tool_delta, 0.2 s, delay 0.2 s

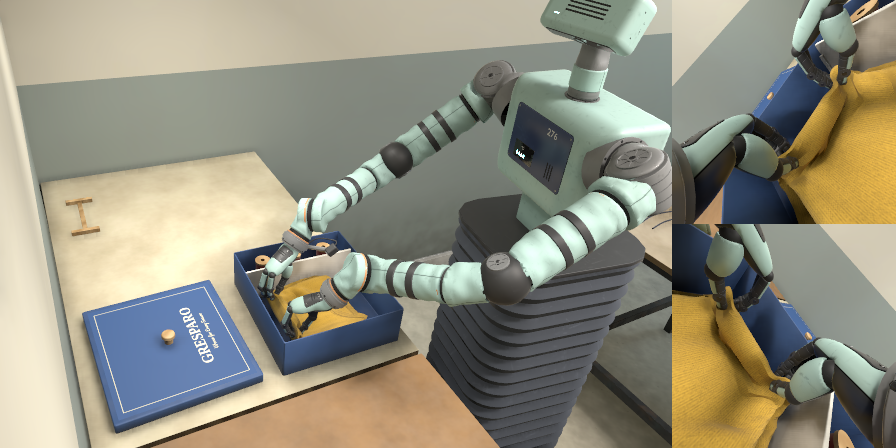R -70 871 1017, -10 99 -10, -70 -14 -70, 2, tips 14 34 103, 18 48 105, 4 48 105. L -10 872 904, -14 99 -2, 98 14 16, 3, tips 14 -33 104, 17 -49 105, 4 -48 104. Base. Camera 923, 5 55 83, 100 -8 0

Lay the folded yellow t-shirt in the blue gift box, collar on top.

R499496499500500500505t499493501i500506500m499506500 L500504500500500500503t499506500i500496500m500494500
